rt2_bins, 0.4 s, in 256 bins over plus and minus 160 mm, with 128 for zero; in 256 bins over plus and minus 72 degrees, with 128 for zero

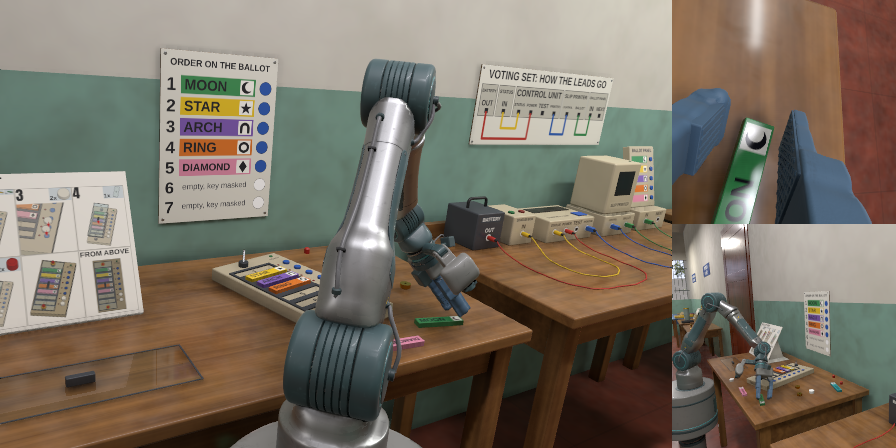R 370 -462 42, -24 -59 -77, -97 10 23, 37. Base. Camera -568 316 551, 86 -42 -28, -41 -91 10

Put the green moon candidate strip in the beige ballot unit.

0 127 129 117 128 128 128 167 128 128 128
